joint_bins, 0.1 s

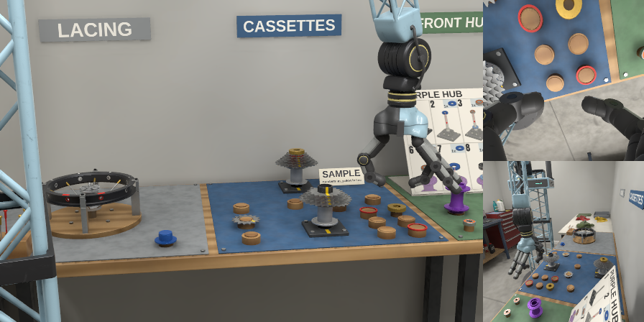R joints -18 72 -2 90 6 19 45, 703 189 114, -1 0 -100, 83 -56 -1, 47, tips 0 -37 160, 30 124 157, 0 33 160, -30 120 161. Torso joints 926. Base. Camera -48 -920 489, 32 92 -24, 94 -33 -2

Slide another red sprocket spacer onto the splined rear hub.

127 131 125 124 136 130 139 82 128 128 127 128 128 127 128 130 129 128 129 128 128 128 128 128
